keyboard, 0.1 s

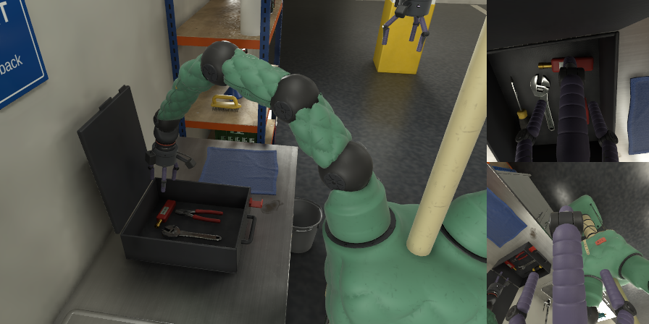R 476 329 1094, 0 100 0, 99 0 -16, 102. L -271 767 1005, -17 99 2, -18 -5 98, 71. Camera 927, 0 56 83, 100 0 0

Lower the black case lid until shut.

L> a1 r22 s3 k1 e3 j2 x1
